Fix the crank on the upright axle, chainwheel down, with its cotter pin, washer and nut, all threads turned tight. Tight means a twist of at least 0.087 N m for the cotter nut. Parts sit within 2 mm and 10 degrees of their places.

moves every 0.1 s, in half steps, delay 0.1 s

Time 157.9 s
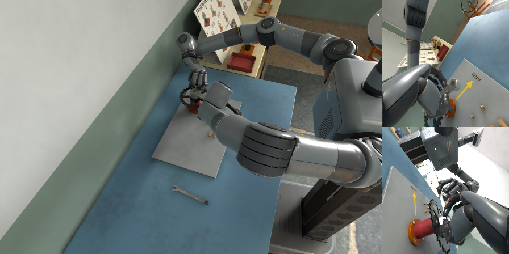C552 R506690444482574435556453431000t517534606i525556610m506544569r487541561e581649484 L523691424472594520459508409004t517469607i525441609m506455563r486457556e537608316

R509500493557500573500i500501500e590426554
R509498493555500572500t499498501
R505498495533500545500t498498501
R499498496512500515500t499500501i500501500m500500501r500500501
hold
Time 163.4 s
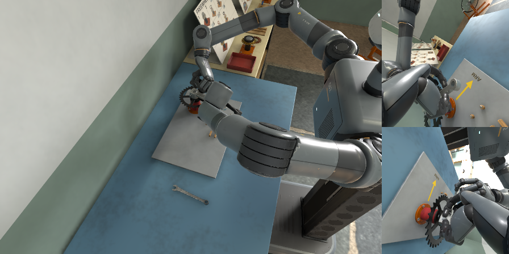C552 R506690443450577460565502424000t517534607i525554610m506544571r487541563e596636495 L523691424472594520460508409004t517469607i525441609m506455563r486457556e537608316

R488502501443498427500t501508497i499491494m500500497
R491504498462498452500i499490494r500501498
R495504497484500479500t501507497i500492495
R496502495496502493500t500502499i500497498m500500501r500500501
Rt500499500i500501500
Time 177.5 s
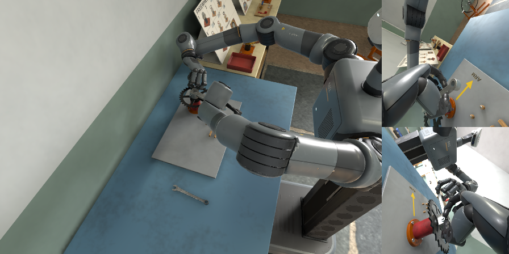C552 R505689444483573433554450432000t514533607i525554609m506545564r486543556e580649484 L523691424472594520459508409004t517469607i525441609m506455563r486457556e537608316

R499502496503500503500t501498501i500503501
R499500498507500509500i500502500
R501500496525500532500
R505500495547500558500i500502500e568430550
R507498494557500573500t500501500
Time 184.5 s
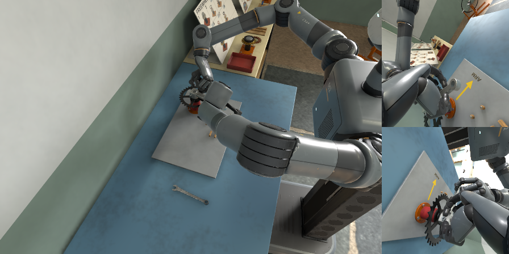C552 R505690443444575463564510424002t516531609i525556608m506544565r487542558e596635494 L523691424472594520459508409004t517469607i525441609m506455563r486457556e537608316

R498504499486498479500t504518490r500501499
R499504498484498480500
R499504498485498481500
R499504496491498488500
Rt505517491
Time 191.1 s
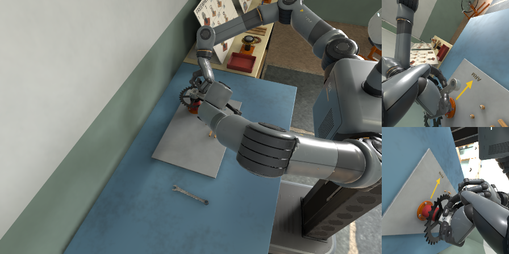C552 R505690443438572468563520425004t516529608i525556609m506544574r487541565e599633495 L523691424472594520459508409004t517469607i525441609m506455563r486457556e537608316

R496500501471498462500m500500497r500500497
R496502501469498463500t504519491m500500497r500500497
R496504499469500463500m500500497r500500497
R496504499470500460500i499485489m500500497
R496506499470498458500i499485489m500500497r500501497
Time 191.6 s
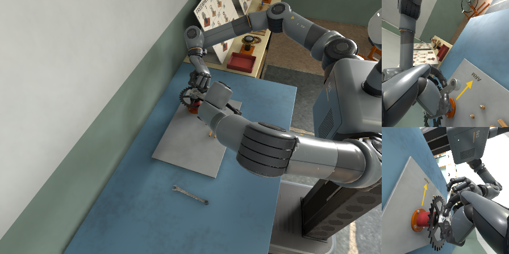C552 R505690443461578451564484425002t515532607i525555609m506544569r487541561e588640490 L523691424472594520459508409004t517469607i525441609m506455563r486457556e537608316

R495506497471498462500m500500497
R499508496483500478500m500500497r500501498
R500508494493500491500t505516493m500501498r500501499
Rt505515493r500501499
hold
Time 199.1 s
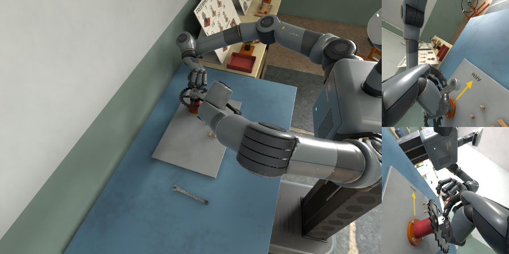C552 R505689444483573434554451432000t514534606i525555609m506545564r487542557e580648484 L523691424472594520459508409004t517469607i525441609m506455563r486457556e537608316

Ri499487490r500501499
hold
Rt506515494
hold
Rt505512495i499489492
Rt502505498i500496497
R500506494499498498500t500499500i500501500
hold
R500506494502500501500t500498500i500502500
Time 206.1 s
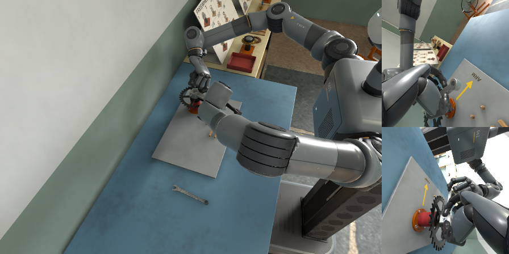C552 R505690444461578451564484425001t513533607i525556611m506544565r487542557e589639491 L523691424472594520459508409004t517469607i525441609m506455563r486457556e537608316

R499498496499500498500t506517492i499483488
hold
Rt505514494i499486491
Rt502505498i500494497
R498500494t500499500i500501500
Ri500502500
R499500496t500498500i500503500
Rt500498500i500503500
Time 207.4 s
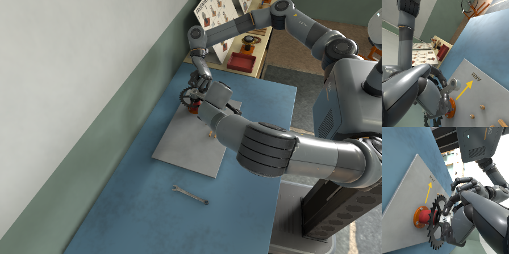C552 R505690443454577457565496424006t513530607i525558610m506545564r486543557e592637493 L523691424472594520459508409004t517469607i525441609m506455563r486457556e537608316

R501500496522500527500
hold
hold
Rt504502499i500497499m500499511r500498510
R499502496500500500500i499493499
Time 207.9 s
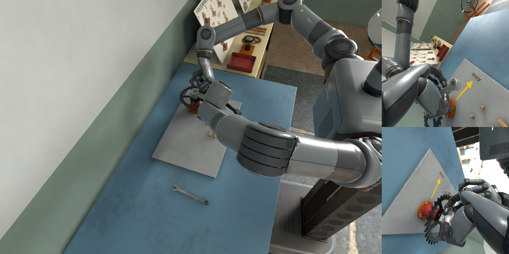C552 R505690443438572469563522425007t514529608i525560610m506545564r486543557e599633495 L523691424472594520459508409004t517469607i525441609m506455563r486457556e537608316

Rt503502500
R499500498499500498500i499494499
R498500501t501505498i500497498
R496500501496500495500t502512495i500492494m500500498r500500498e495496497
R496500501487500483500t503518491i499487490m500500497r500500497e479504491
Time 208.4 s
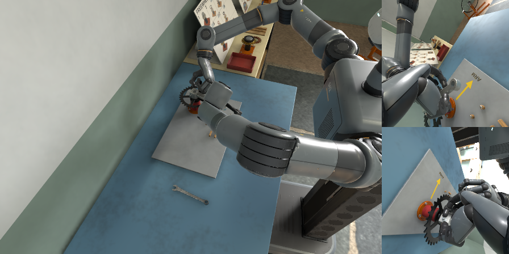C552 R506690443438572468563521425004t517529608i525555610m506544574r487541566e599633495 L523691424472594520460508409004t517469607i525441609m506455563r486457556e537608316

R496500501477500469500t502515493i499488492m500500497
R494500502471500462500t503515493i499487491m500500497r500500497
R494498502470500460500t504516493i499486490m500500497r500500497
R496498499470500460500t505517492i499484489m500500497
R496500499469500461500t505514493i499485489m500500497r500500497
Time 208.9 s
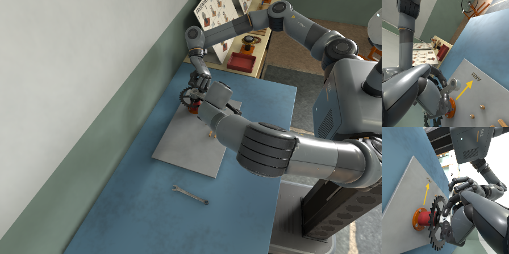C552 R505690443462578451564484425002t515532607i525556610m506544569r487541561e590638491 L523691424472594520459508409004t517469607i525441609m506455563r486457556e537608316

R496500499469500461500t505515493m500500497
R495500497472500464500t506515493i499484487m500500497r500501497
R497498497483500478500m500500497
R499498496493498491500t506514495r500501498
Rm500501498r500501499
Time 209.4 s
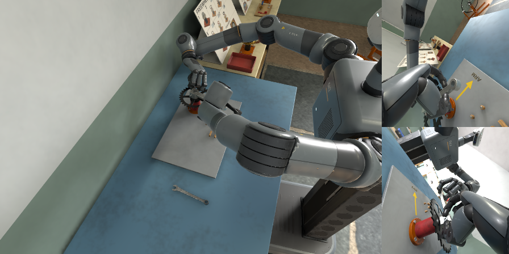C552 R505691444483574435555452432000t514533605i525556611m506544565r487541558e580648484 L523691424472594520459508409004t517469607i525441609m506455563r486457556e537608316

R498496494500500500500r500501499
hold
Ri499483486
Rt505510497i499487490
Rt502503499i500495497
Rt500499500i500501500
Ri500502500
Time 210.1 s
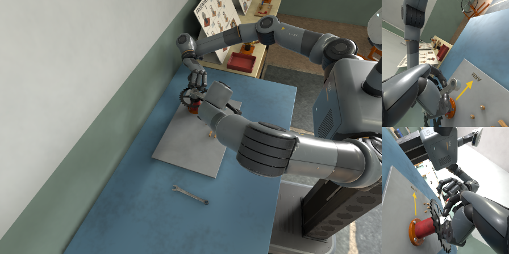C552 R505690444484573434555451432001t514533606i525556611m506545563r486543557e580648484 L523691424472594520459508409004t517469607i525441609m506455563r486457556e537608316

Rt499498500i500503500
R499500496503500503500
R499500496508500508500i500503501
R503500495527500532500t500501500
R504502493547500560500t500502500i500503502e570428549
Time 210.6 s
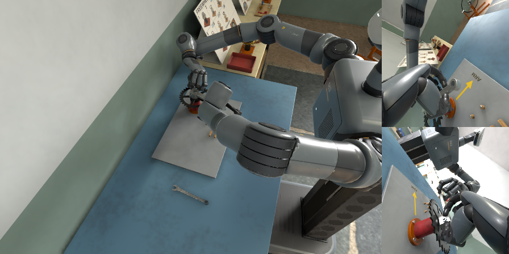C552 R505690443482574435556454431004t514530606i525557610m506545563r486543557e581647484 L523691424472594520459508409004t517469607i525441609m506455563r486457556e537608316

R506500492557500573500t500503500i500503502
R507500494554500570500t500503499i500504502
R503498495533500545500
R501498496513498517500t500505498
Rt501505497
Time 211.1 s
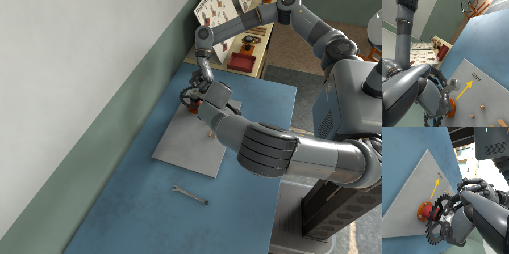C552 R505690443439573468563519424005t514531607i525559611m506545563r486543557e598632495 L523691424472594520459508409004t517469607i525441609m506455563r486457556e537609316

Rt501506497
Rt504503500i500496499m500499512r500498510
R500500494500500500500t503502500i499493498
R500500494501500502500t503501500
Ri500498499
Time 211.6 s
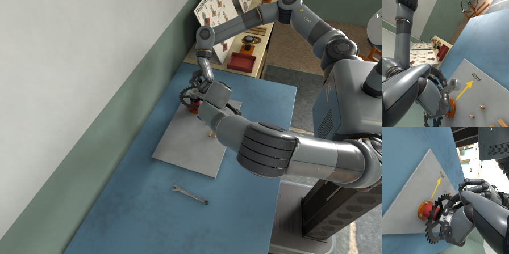C552 R505690443438572468563521425004t516530608i525557610m506544572r487540564e599632495 L523691424472594520459508409004t517469607i525441609m506455563r486457556e537608316

R499500498t502510496i500495496m500500499r500500499
Rt502516493i499490493m500500497r500500497
R499500498499500496500t503520490i499486490
R499500498493500491500m500500497r500500497
R498500499489500484500t504520490i499485490m500500497r500500497
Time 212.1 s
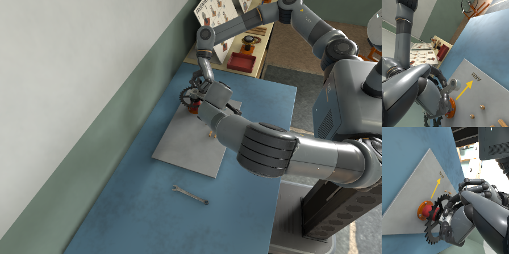C552 R505690443439572468563520425004t516530608i525556609m506544572r487541564e599632495 L523691424472594520459508409004t517469607i525441609m506455563r486457556e537608316

R498498499486500481500t504520490m500500497
R498498499486500481500m500500497r500500497
R499500498487500483500
R499500498486498481500m500500497r500501497
R499500498486498481500
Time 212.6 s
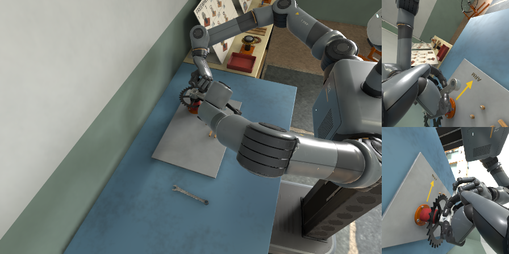C552 R505690443449576460564503423002t515532608i525556610m506544568r487541560e594635493 L523691424472594520459508409004t517469607i525441609m506455563r486457556e537608316

R497500497487500483500m500500497r500501498
R499498496491500488500t505518491i499484489m500500497r500501498
hold
Rm500501499r500501499
hold
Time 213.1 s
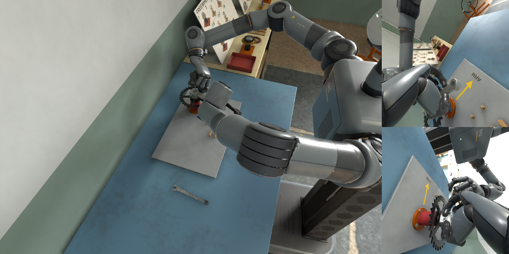C552 R505690443459578453564488424002t514532607i525556610m506545564r486543556e590638491 L523691424472594520459508409004t517469607i525441609m506455563r486457556e537608316

Rt504513494i499488492
Rt502505498i500496497m500499500
Rt500499500i500501500m500499500
Rt500498500i500502500
Ri500503500
R499500498502500501500t500498500
R499502498503500503500
R499502498512500515500i500502501
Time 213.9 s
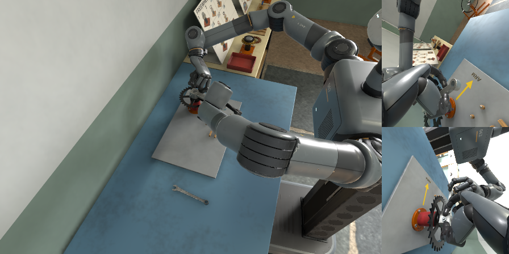C552 R506690443459578453564488424005t514530607i525557609m506544564r486543556e590638491 L523691424472594520459508409004t517469607i525441609m506455563r486457556e537608316

R501502498522500527500i500502501
R503500495526500534500t500501500i500502501
R501500496525500532500t500503500
R499500498516500521500
R499500498506500507500i500502501
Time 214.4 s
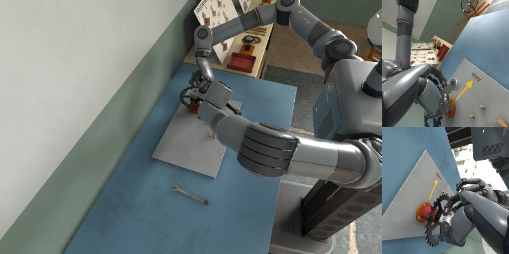C552 R505690443440573467563517425006t514529608i525559610m506544564r486543556e598633495 L523691424472594520459508409004t517469607i525441609m506455563r486457556e537609316

Rt499503499i500501501
hold
R499500496500500500500t499504498
R501500496505500505500
R501502496509500510500i500500501
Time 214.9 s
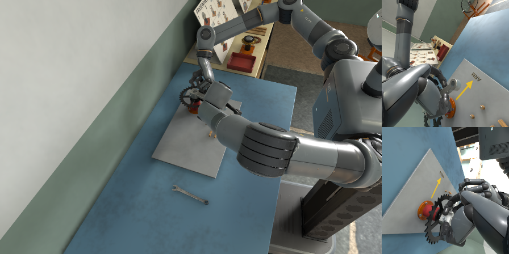C552 R505690443438572469563522425006t514530608i525560610m506544564r486543556e599633495 L523691424472594520459508409004t517469607i525441609m506455563r486457556e537608316

R501500496507500509500t500505498
hold
hold
Rt503503499i499495499m500500511r500497511
Rt503502499i499492498
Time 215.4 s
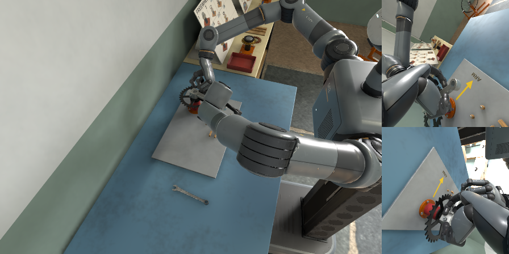C552 R505690444434569472561528426006t514530608i525560611m506544564r486543556e601632496 L523691424472594520459508409004t517469607i525441609m506455563r486457556e537608316

hold
Rt502506498i500496497r500500502
Rt503513495i500492494m500500498r500501498
Rt503519491i499487490m500500497r500500497
Rt504520490i499485489r500500497
Rt504521489i499484489m500500497r500500497
Rm500500497r500500497
Rt503521489m500500497r500500497
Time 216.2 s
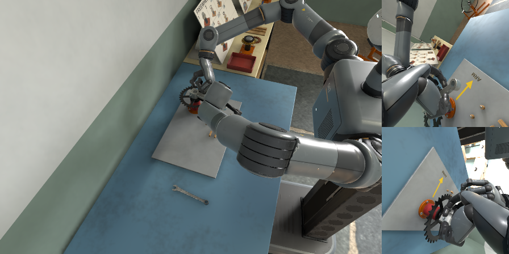C552 R505690443434569472561528426004t516530609i525556610m506544571r487540563e601632496 L523691424472594520459508409004t517469607i525441609m506455563r486457556e537608316

R499500498499498498500m500500497r500500497
R499500498496498493500
R498500499491500488500m500500497r500501497
R498500499489500484500
R498500499489498484500e481502493
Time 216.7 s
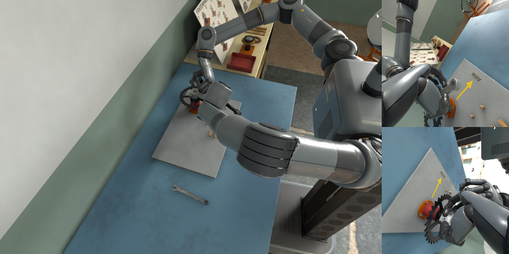C552 R505690443437571469562522425003t516530609i525556610m506544567r487541559e600633495 L523691424472594520459508409004t517469607i525441609m506455563r486457556e537608316

R498500499487498483500m500501498r500501499
R498500499487500483500
R499500496489500482500
R499498496489498484500r500501499
R499498496493498491500t505518491
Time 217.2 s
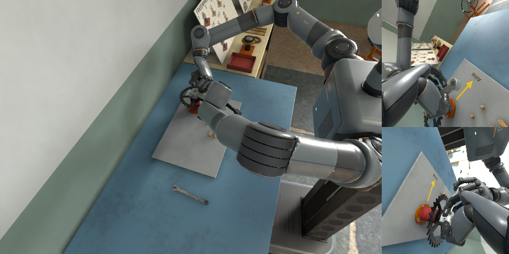C552 R505690443449576460564503423002t514532608i525556610m506545564r487542557e594635493 L523691424472594520459508409004t517469607i525441609m506455563r486457556e537608316

hold
Rt505518491
hold
Rt504514494i499488492
Rt501505498i499496497
R499500496499500498500t500499500i500501500
Rt500498500
R499500496502498499500t500498500i500503500
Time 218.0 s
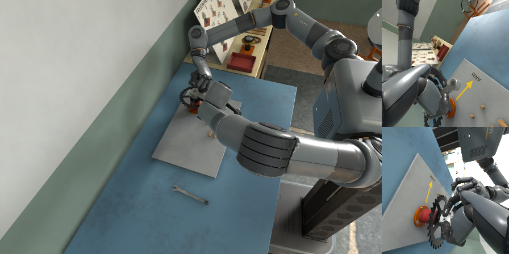C552 R505690443452577458564498424003t514532608i525556610m506545564r486543556e593636493 L523691424472594520459508409004t517469607i525441609m506455563r486457556e537608316

R499500498502498501500t500498500
R499500498504500505500t500498500
R499500498514500519500i500502501
R501500496525500530500i500502501
R501498498519500524500
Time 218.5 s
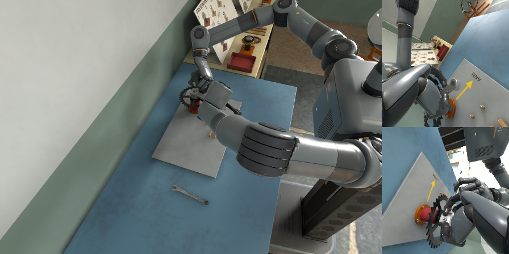C552 R505690443445575463565509424007t514528608i525558610m506545564r486543556e595635494 L523691424472594520459508409004t517469607i525441609m506455563r486457556e537608316

Rt500501500i500502501
R498502499t503501500i500499499m500499511r500497510
Rt504503499i500496498m500499510
Rt503504498i500495497m500500506r500499505
R503498503t501503499i500498499m500500501r500501501
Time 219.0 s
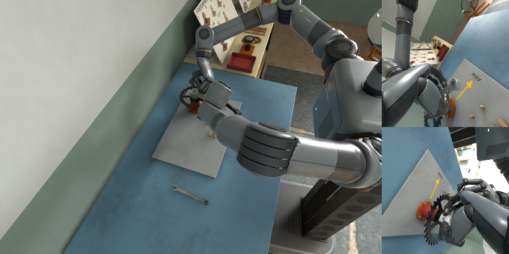C552 R505690443440573467564518425006t516529608i525558609m506544572r487540563e598633495 L523691424472594520459508409004t517469607i525441609m506455563r486457556e537608316

R506496509t500501499i500504500m500500501r500500501
R512488515t501500500i500507501m500500502r500500503
R516482521t500500501i500506501m500500502
R522472527t500494501i501508501
R525462532t500493501i501508500
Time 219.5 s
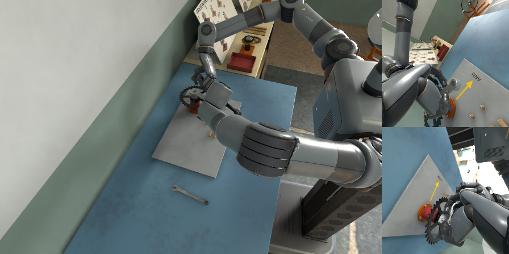C552 R508687447440573467564518425007t517530608i525563609m506544574r487541567e601632496 L523691424472594520459508409004t517469607i525441609m506455563r486457556e537608316

R527456538
R527458536t500497500i500503500
R523464531t500499499
R519472524
R509484512
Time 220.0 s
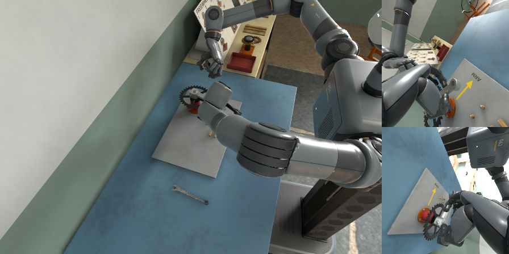C552 R515677455440573467564518425018t517523608i526570609m506544575r487541567e610628498 L523691424472594520459508409004t517469607i525441609m506455563r486457556e537608316

hold
R498500501
hold
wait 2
L501502502500496500500
L504502505500490500500
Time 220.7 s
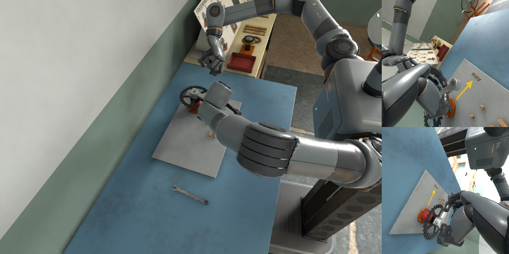C552 R516675457440573467564518425018t517523607i526570609m506544575r487541567e612627498 L523691424472594520459508409004t517469607i525441609m506455563r486457556e537608316

L505502511498484501500
L506502515498482501500
L506502515500482500500
L506502515500482500500
L504500514499480498500
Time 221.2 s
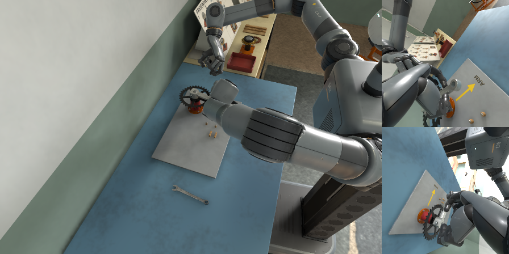C552 R516675457440573467564518425018t517523607i526570609m506544575r487541567e612627498 L525692427470594516471507404004t517469607i525442609m506455563r486457556e540603322

L504500514499480498500t503490496i499511494
L504500514500484500500
L503500510500488500500
L500500506500492500500
hold
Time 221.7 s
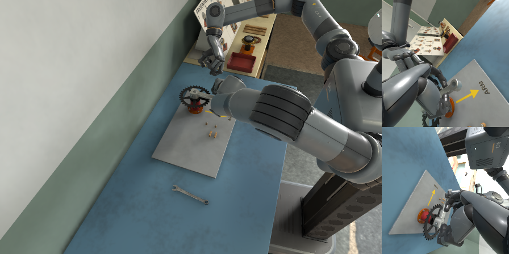C552 R516675457440573467564518425018t517523607i526570609m506544575r487541567e612627498 L526692430469594511486507401004t517469608i525442609m506455563r486457556e544596329

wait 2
L498502501t502495498i500506497
Lt500499500i500501500
Lt500501500i500499500
Lt500502500i500498500
Lt500502500i500497500
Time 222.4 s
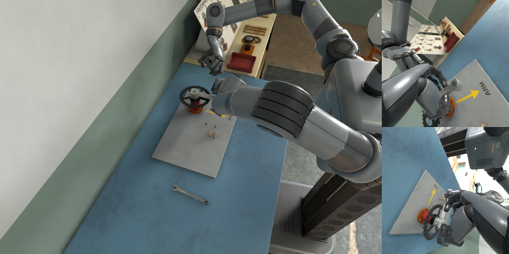C552 R516675457440573467564518425018t517523607i526570609m506544575r487541567e612627498 L526692430468594511488507401006t517470608i525441609m506455563r486457556e544596330

Lt500503500i500497500
Lt500505500i501494500m500501504r500502504
Lt500503500m500502507r500503506
Lt500501500m500501508r500502508
Lt500499500m500500507
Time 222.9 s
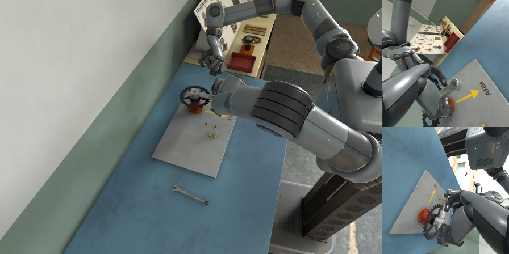C552 R516675457440573467564518425018t517523607i526570609m506544575r487541567e612627498 L526692430469594511488507401014t517475608i526434609m506457568r487460561e544596330

Lm500500505r500500504
Lm500500503
Lr500500502
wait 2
L499488498t500505500i501495500
L499474498t500502500i500497500
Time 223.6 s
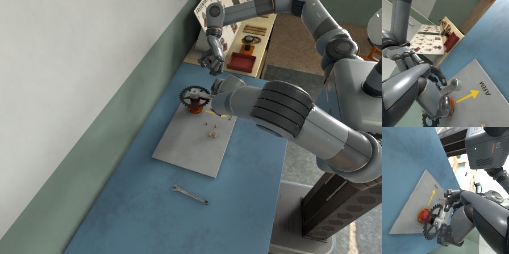C552 R516675457440573467564518425018t517523607i526570609m506544575r487541567e612627498 L526692430469594511487507401013t517474608i526434609m506456574r487460567e544596331

L499458490t500507500i501493500
L499446480
L496436470
L496434462i500498500
L496442462
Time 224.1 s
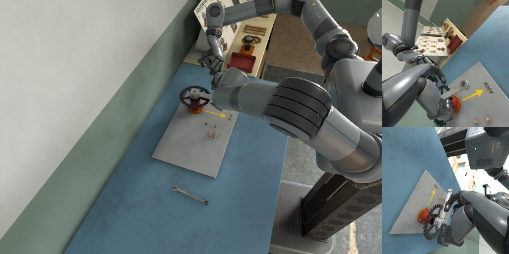C552 R516675457440573467564518425018t517523607i526570609m506544575r487541567e612627498 L526680426469594511487508401024t517482608i526426609m506456574r487460567e550589324

L496456470
L496474485
hold
hold
hold
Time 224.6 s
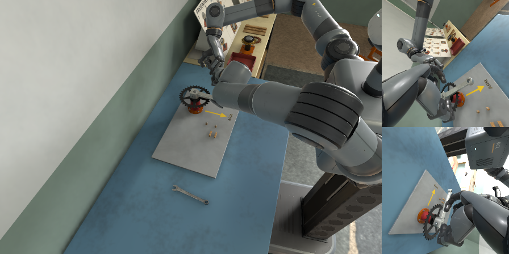C552 R516675457440573467564518425018t517523607i526570609m506544575r487541567e612627498 L525670420469594511487508401025t517482608i527425609m506456574r487460567e555584316

hold
hold
hold
hold
hold
